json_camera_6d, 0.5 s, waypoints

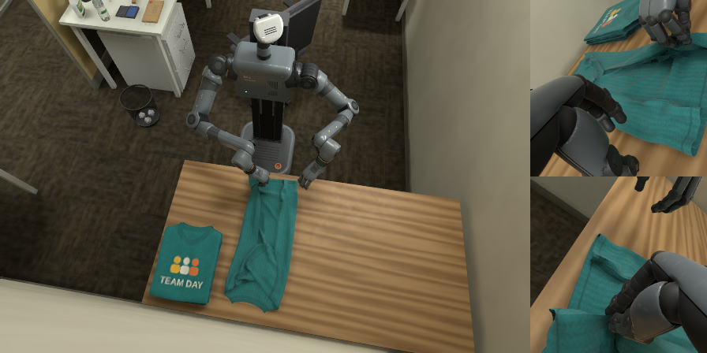R -20 17 1606, -8 39 92, 95 31 -5, 0, tips 15 39 124, 24 50 125, 6 52 125, -13 48 121. L 204 15 1554, -5 45 89, 70 -62 35, 41, tips 17 -18 124, 26 -75 125, 6 -76 125, -15 -76 121. Base. Camera 1557, 0 -41 -91
{"right": {"position": [-0.020, 0.017, 1.606], "rotation": [0.306, -0.868, 0.391, 0.949, 0.311, -0.052], "gripper": 0.000, "thumb": [0.015, 0.039, 0.124], "index": [0.024, 0.050, 0.125], "middle": [0.006, 0.052, 0.125], "ring": [-0.013, 0.048, 0.121]}, "left": {"position": [0.204, 0.015, 1.554], "rotation": [-0.710, -0.644, 0.286, 0.702, -0.620, 0.350], "gripper": 0.041, "thumb": [0.017, -0.018, 0.124], "index": [0.026, -0.075, 0.125], "middle": [0.006, -0.076, 0.125], "ring": [-0.015, -0.076, 0.121]}, "base": [0.000, 0.000, 0.000]}

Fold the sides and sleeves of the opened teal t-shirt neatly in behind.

{"right": {"position": [0.014, 0.027, 1.633], "rotation": [0.306, -0.868, 0.391, 0.952, 0.287, -0.107], "gripper": 0.000, "thumb": [0.022, 0.075, 0.106], "index": [0.022, 0.029, 0.114], "middle": [0.006, 0.041, 0.120], "ring": [-0.013, 0.048, 0.121]}, "left": {"position": [0.225, -0.003, 1.537], "rotation": [-0.730, -0.625, 0.277, 0.681, -0.628, 0.377], "gripper": 0.041, "thumb": [0.017, -0.018, 0.124], "index": [0.026, -0.075, 0.125], "middle": [0.006, -0.076, 0.125], "ring": [-0.015, -0.075, 0.121]}, "base": [0.000, 0.000, 0.000]}
